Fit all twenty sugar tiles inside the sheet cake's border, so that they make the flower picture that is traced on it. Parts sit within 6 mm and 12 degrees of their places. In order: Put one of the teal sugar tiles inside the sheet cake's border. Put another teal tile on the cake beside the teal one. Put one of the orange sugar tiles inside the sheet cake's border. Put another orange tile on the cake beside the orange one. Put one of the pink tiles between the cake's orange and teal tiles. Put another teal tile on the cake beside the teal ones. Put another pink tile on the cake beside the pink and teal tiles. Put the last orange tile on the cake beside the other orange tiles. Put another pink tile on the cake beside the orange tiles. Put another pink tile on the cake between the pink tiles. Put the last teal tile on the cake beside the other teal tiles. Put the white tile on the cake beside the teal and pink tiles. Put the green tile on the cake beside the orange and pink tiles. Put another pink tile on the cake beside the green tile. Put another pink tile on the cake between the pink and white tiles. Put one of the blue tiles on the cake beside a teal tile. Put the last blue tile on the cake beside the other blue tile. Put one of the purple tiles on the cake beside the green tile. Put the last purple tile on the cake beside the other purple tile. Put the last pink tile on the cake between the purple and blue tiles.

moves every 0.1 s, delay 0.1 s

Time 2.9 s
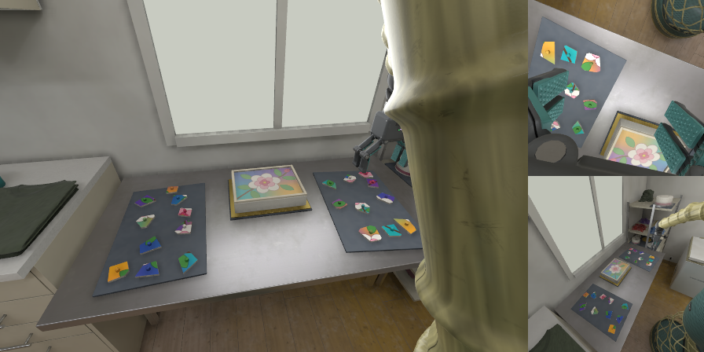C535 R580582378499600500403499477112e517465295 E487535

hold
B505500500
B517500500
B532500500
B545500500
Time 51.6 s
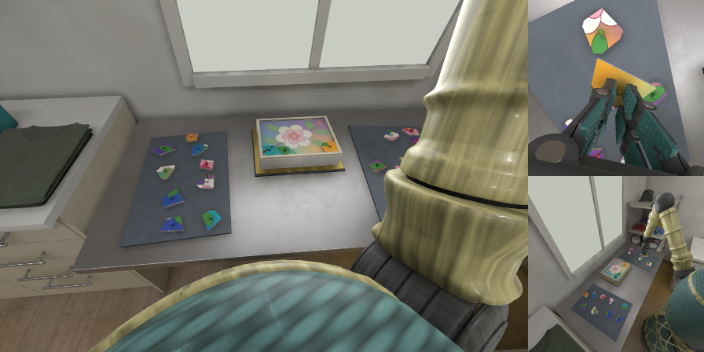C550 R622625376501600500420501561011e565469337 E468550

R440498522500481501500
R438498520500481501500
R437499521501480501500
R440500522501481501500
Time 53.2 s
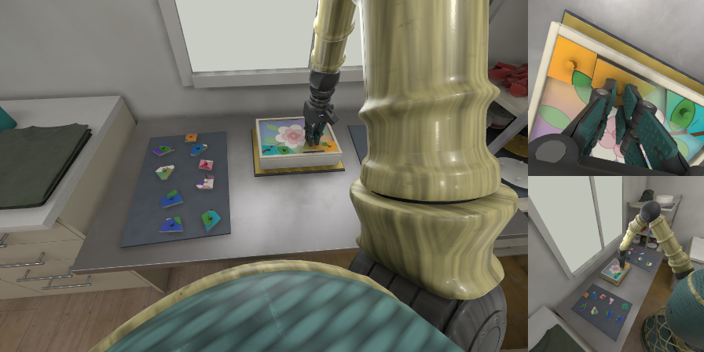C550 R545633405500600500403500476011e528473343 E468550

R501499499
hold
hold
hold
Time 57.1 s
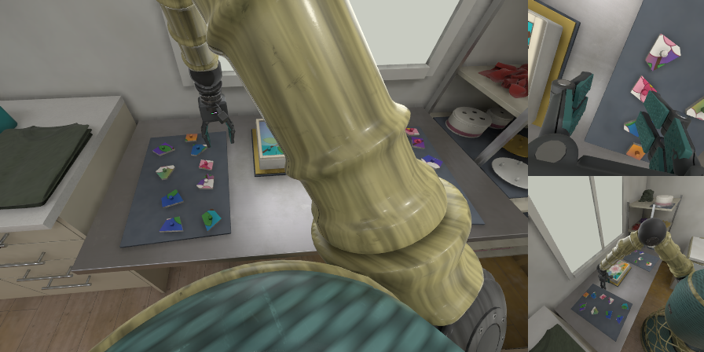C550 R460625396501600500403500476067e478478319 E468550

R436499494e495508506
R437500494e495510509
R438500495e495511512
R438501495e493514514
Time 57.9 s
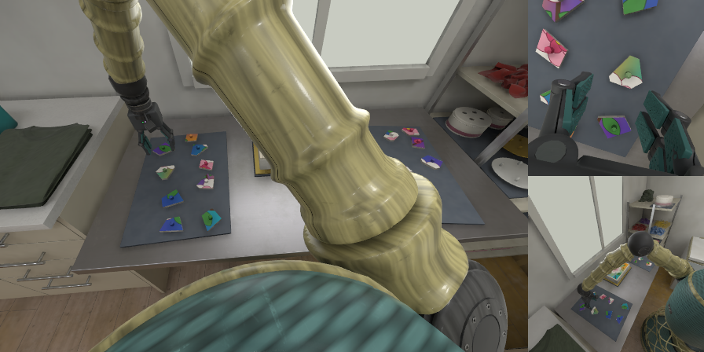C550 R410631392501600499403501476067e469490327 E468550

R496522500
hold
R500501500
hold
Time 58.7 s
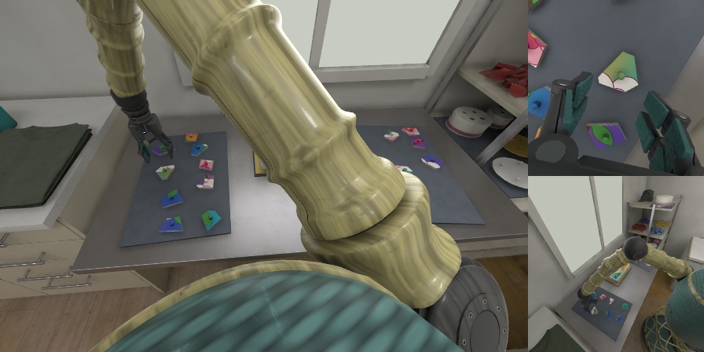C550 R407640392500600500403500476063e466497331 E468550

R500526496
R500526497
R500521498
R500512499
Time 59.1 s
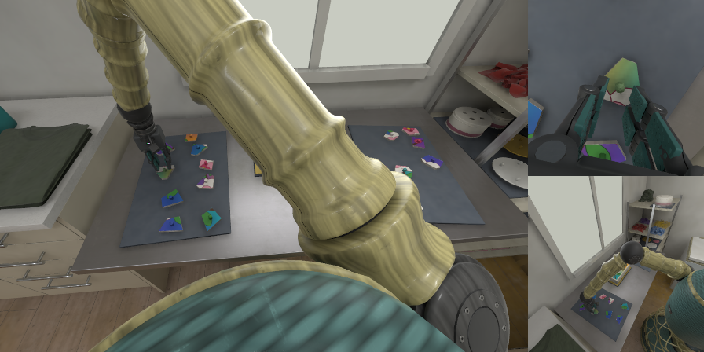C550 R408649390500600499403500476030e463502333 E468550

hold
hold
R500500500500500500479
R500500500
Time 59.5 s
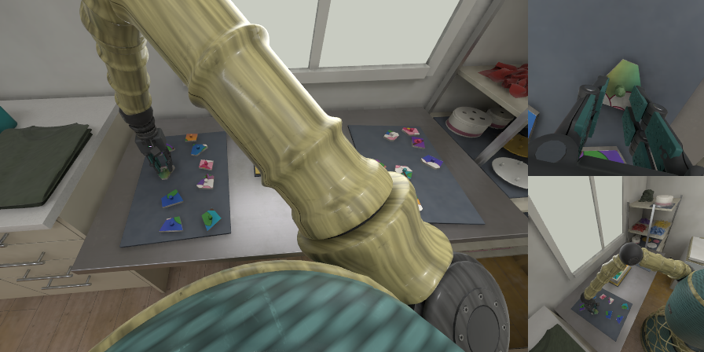C550 R408652390500600500403500476030e462504334 E468550

hold
hold
hold
R500500500500500500497
hold
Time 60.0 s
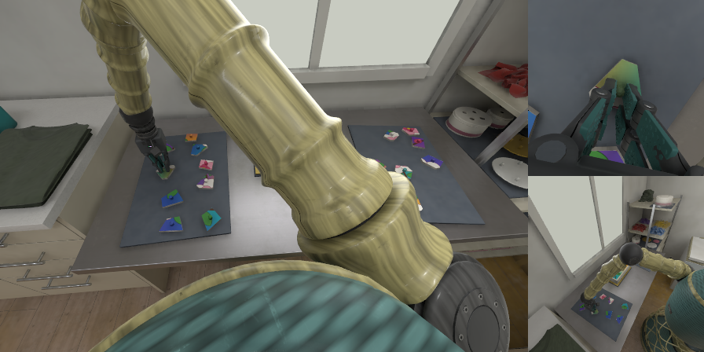C550 R408652390500600500403500476012e462504334 E468550

hold
hold
hold
R499499499
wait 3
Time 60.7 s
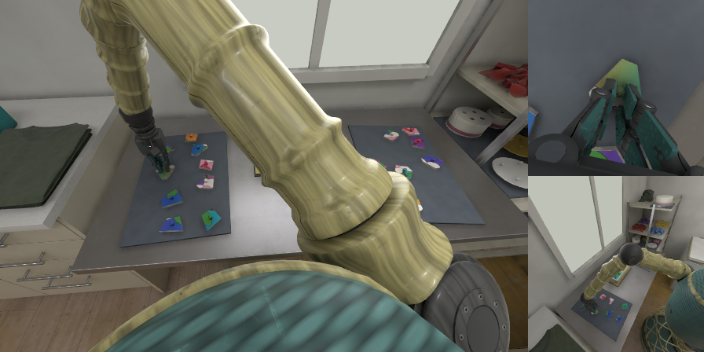C550 R407652390500600500403500476011e462504334 E468550

R500488500
R500474500
R503457500
R509448501
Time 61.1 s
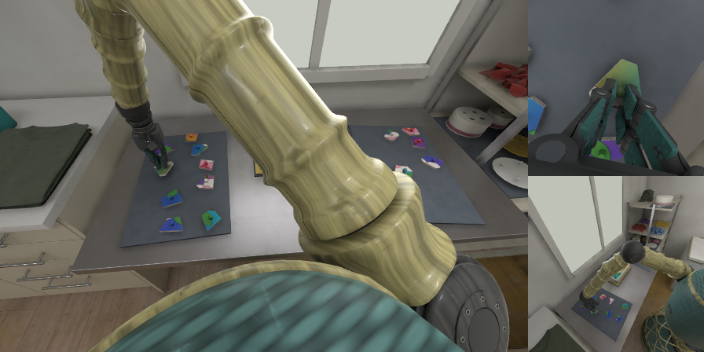C550 R408645390500600500403500476011e464501332 E468550

R524451503
R539461506500501500500
R552477508
R558491508
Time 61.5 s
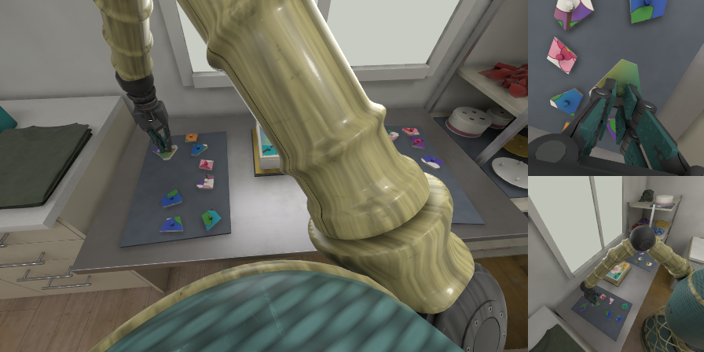C550 R420626392500600500403500476011e474486328 E468550

R560499508499501500500
R560500509500502499500
R562500509500502499500
R562499509
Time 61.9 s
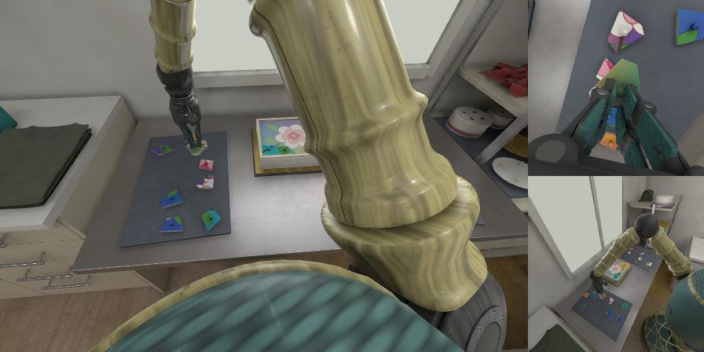C550 R445625395500600500402500478011e490478331 E468550

R562499509500501499500
R562500509500502499500
R560500508
R560500508
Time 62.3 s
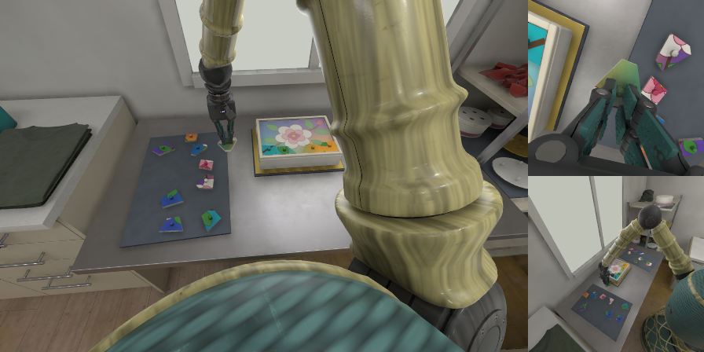C550 R472625399499600500402499480011e506473335 E468550

R560499509500501499500
R561499509500502499500
R562499508
R561499508500501499500
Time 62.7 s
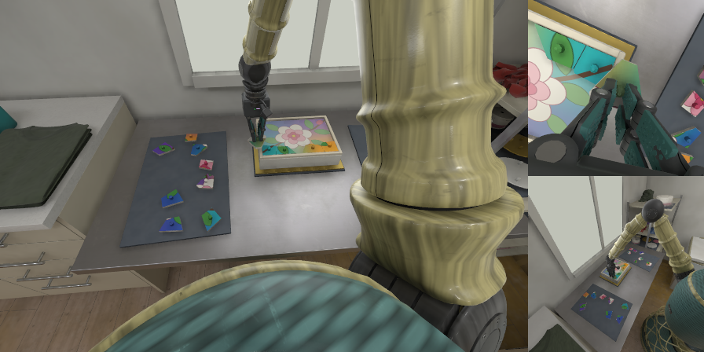C550 R495625402500600500402499482011e522470338 E468550

R561500508500501499500
R559500509500502499500
R550505508
R539511506
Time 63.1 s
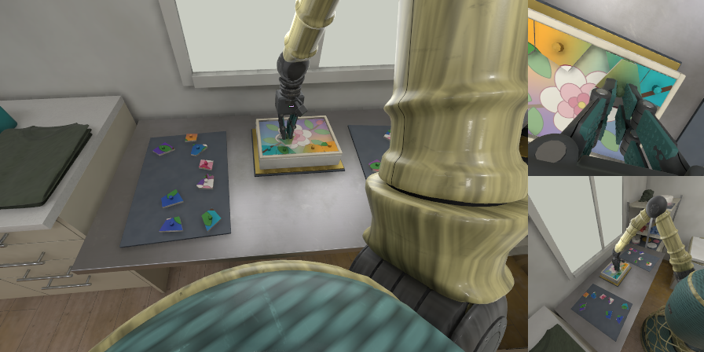C550 R524625406499600499401499484011e540469340 E468550

R522517503
R508519501
R501513500
hold
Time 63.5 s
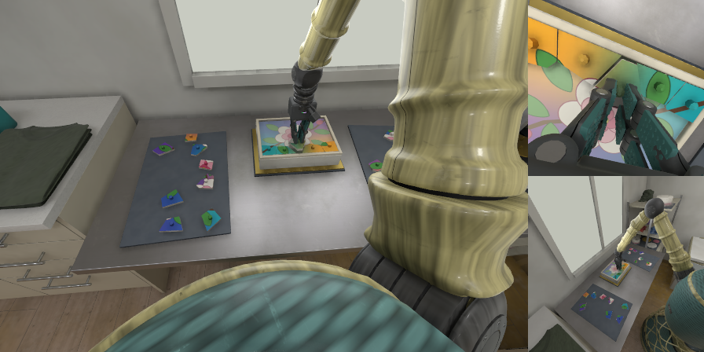C550 R532633407500600499401500484011e546473345 E468550

hold
hold
hold
hold
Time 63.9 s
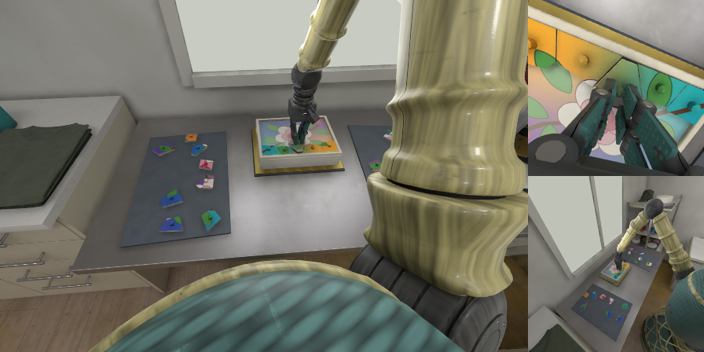C550 R532633407500600500401500484011e545474346 E468550

R498500500
hold
hold
R500499500
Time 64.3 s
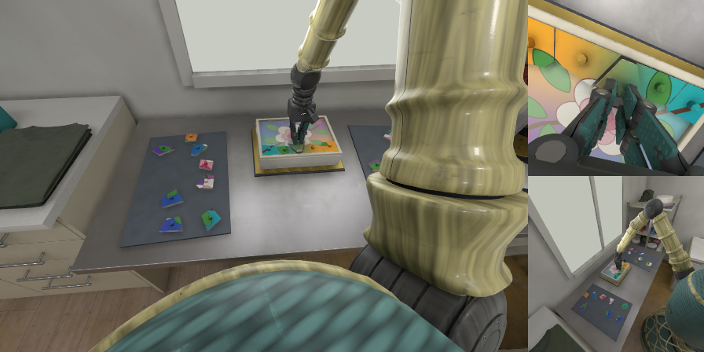C550 R532633407500600500401500484011e545474346 E468550

R501499500
hold
R500500500
R500501500
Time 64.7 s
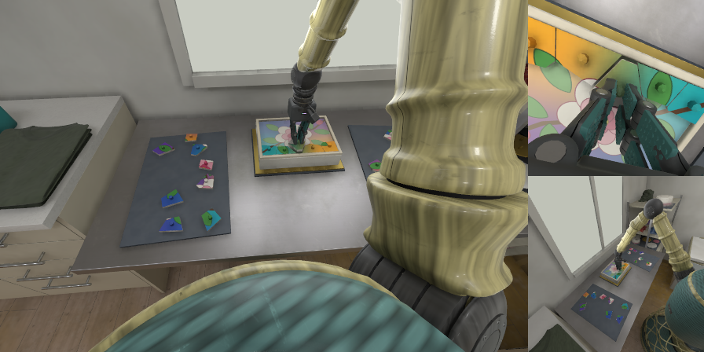C550 R532633407500600500401500484011e545474345 E468550

R500503499
R500506499
R499506499
R499504498
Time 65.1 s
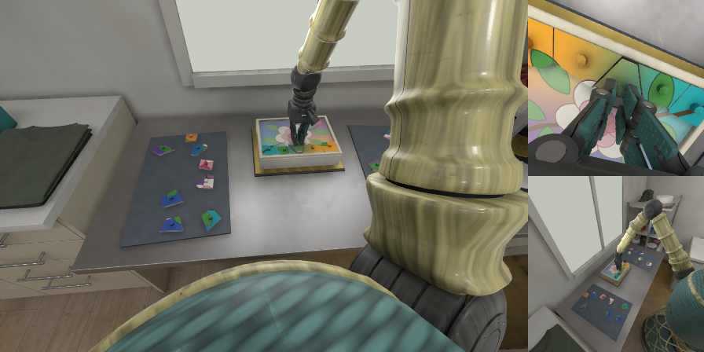C550 R532635407500600499401500484011e545475346 E468550

R500502497
R500502497
R500503499
hold
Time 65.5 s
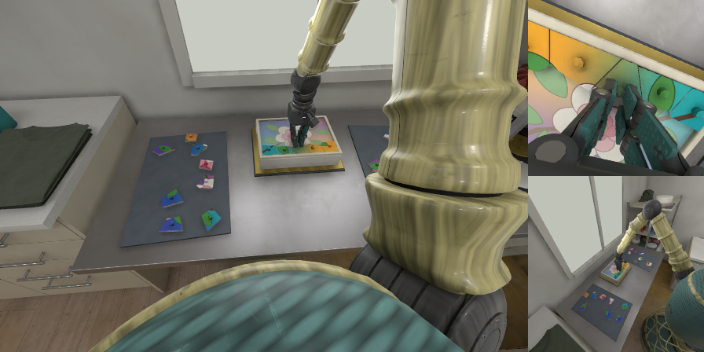C550 R532636406500600500401500484011e544475347 E468550

hold
hold
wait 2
R500499499500501500510
hold
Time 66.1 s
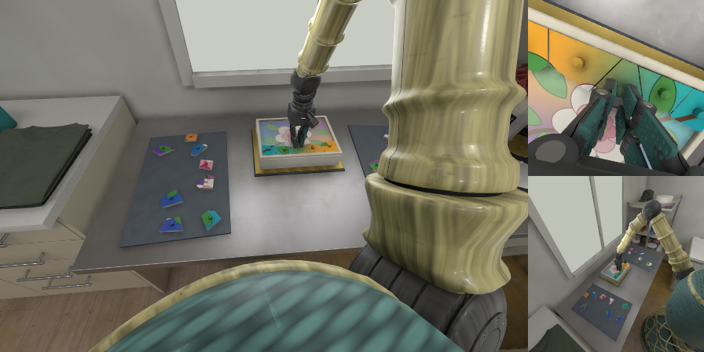C550 R532637406500600499401500484011e544476348 E468550

hold
R499500500
R499494500
R500483500
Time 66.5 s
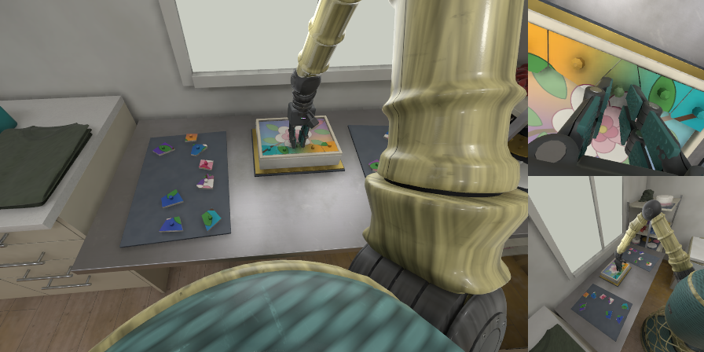C550 R532637406500600499401500485022e544475348 E468550

R495474495500496500500e509484482
R486471487500491500500e507481477
R475477477500484500513e500482477
R464489467500476500500e493486481
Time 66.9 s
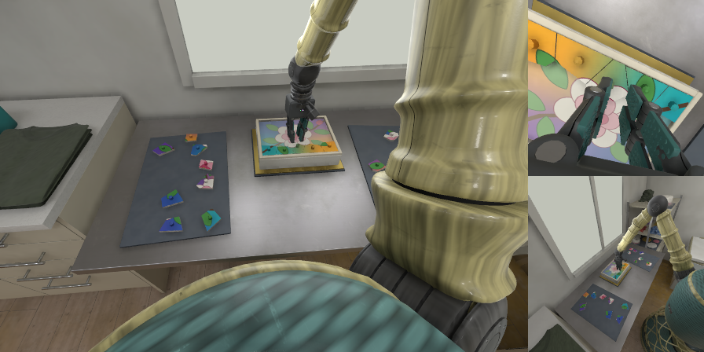C550 R528626403500600500403500476022e546470341 E468550

R457498460500472500523
R455500459500471500500
R455500458499470500515
R455500458499470501500
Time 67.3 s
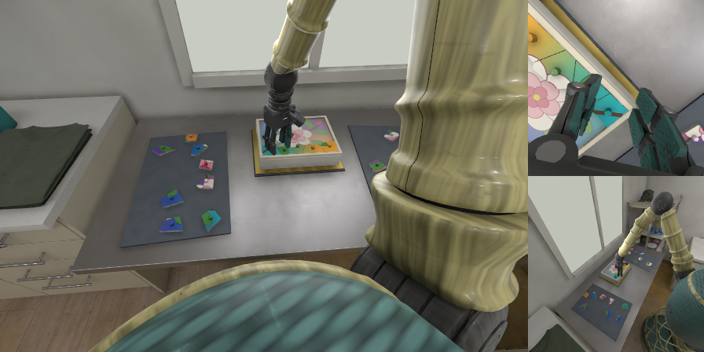C550 R510625386501600500421501439051e541465333 E468550

R455500458499470501508
R455500459499471501500
R454500458500471501500
R454500458500470501500
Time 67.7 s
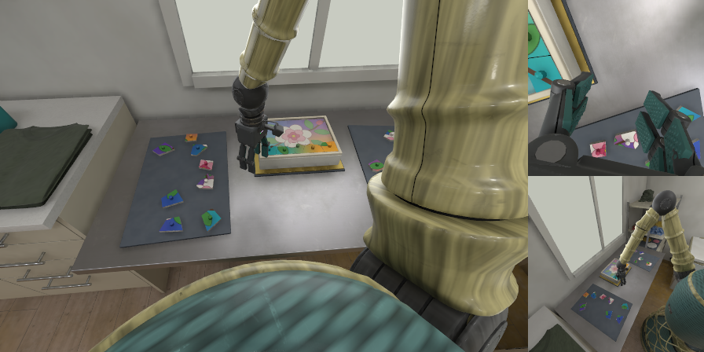C550 R491625369501600500454500411067e534462329 E468550

R455499458499470500500
R455500458499470500500
R455501458499470501500
R454501457499470501500
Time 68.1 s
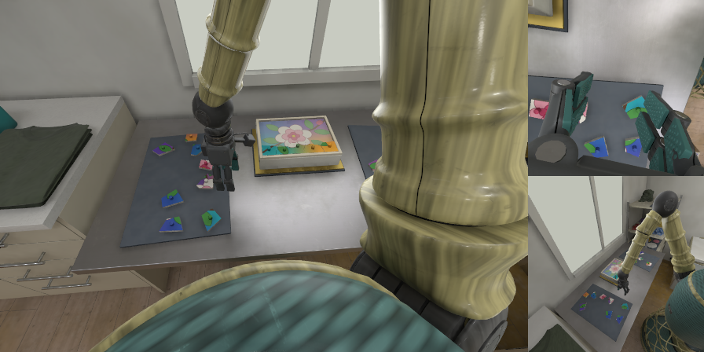C550 R472625351501600501497501400067e523462325 E468550

R458509461499473501500
R466524469499478501500
R477532479499485501500
R488530490499493501500
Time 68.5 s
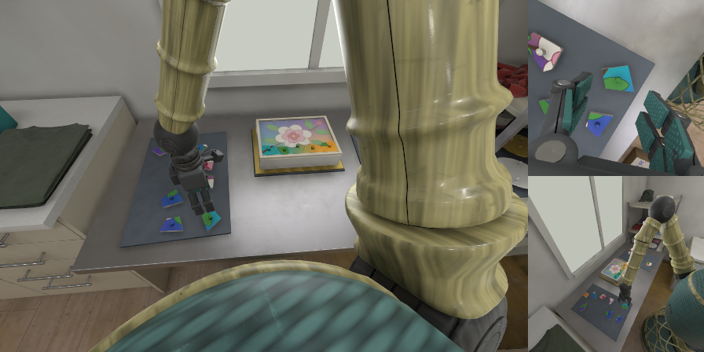C550 R457631336501600501533500406067e509465324 E468550

R496520496
R500510499
R499502500
hold
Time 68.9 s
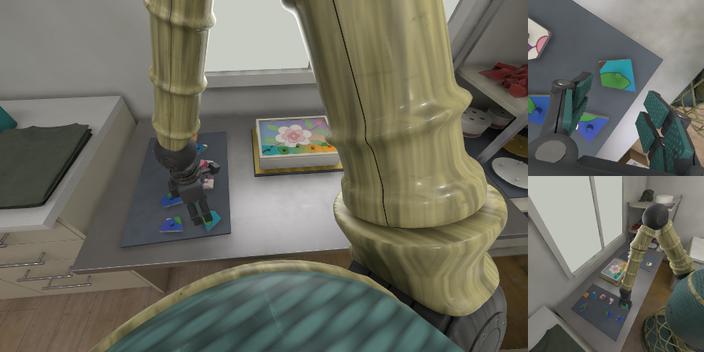C550 R455638335500600500536500407067e499470326 E468550

hold
R501507501500500500463
R503516502
R502524502
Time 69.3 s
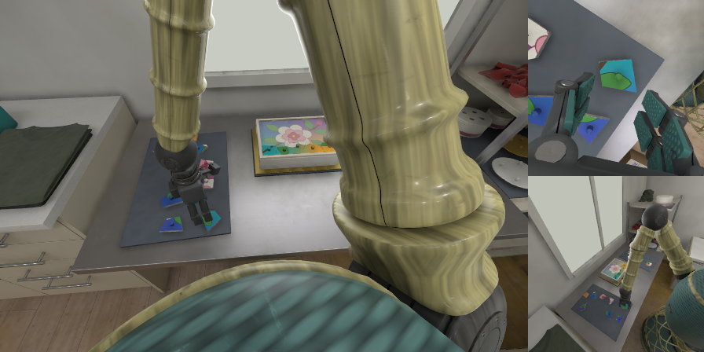C550 R455640335500600500536500407054e498470326 E468550

R501527501
R501523500
R501516500
R500508500
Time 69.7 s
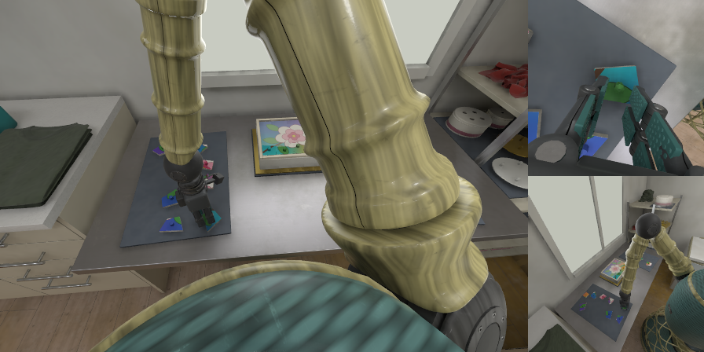C550 R456651336500600500536500407030e488477328 E468550

hold
hold
R500499499500500500479
hold
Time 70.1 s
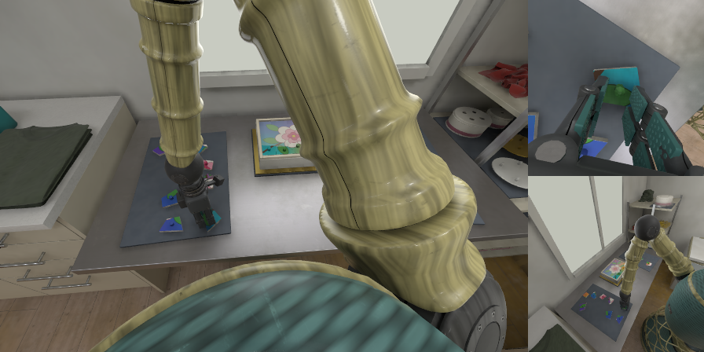C550 R456652336500600500536500407030e486479328 E468550

hold
R500500500
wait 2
R500500500500500500497
hold
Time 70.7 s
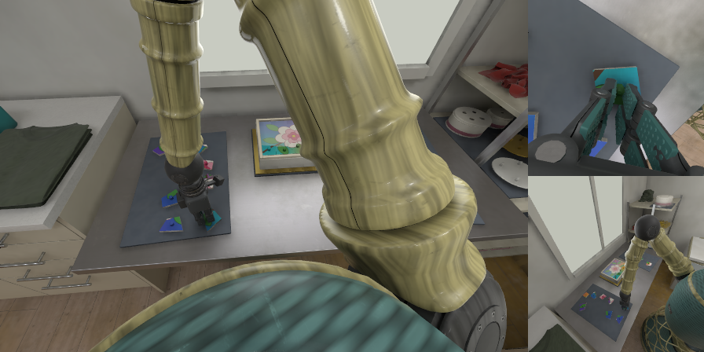C550 R456652335500600500536500407012e486478328 E468550

R501500500
hold
hold
hold
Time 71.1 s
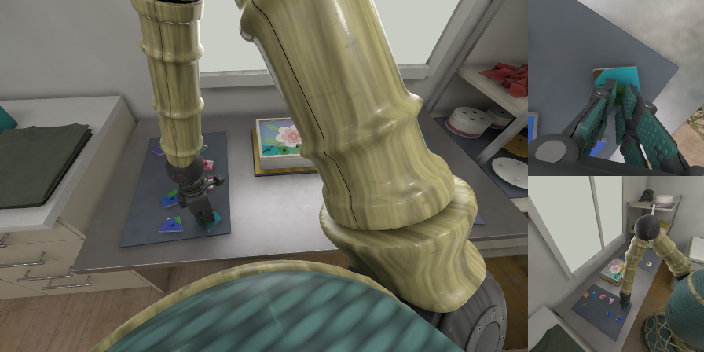C550 R456652335500600500536500407011e486478328 E468550

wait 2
R500487500
R500472501
R503455504500503500500e550473497
R507447509500508500500e561470496
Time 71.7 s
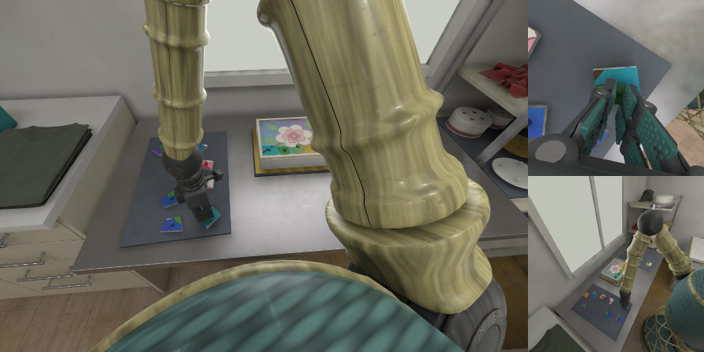C550 R456644336500600500536500407011e492474328 E468550

R514452522500518500500e559475496
R520464533500528500500
R524481540499533500500
R526492543500536500500
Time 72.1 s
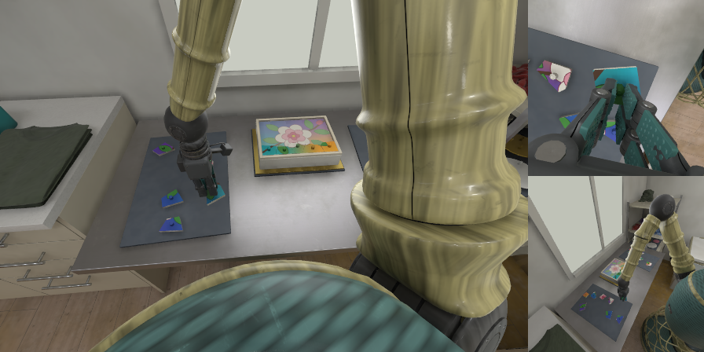C550 R462626346500600500506500400011e515464325 E468550

R527499543500536499500
R527500542500536499500
R527500542500536499500
R527500543501536499500
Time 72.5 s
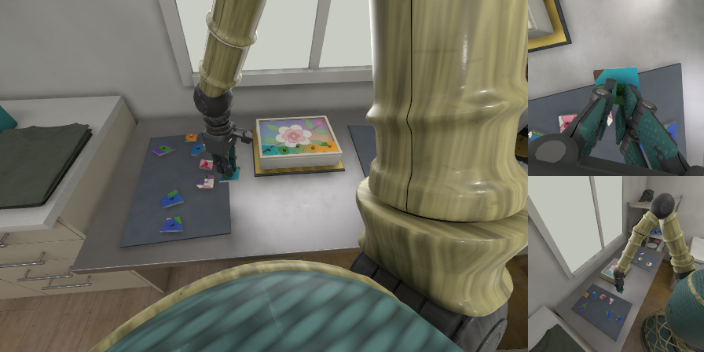C550 R474625364500600499454499411011e522464328 E468550

R527500542501535499500
R527500542501535499500
R527500542501536500500
R526501542501536500500
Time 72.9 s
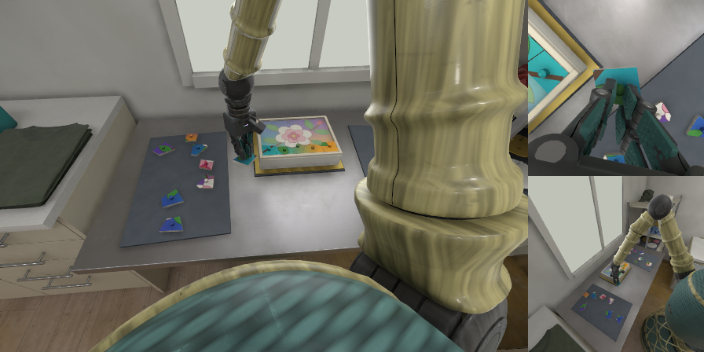C550 R486625382500600499416499446011e523465331 E468550

R527500542501536499500
R526500542500535499500
R526500541500535499500
R526501541501534499500
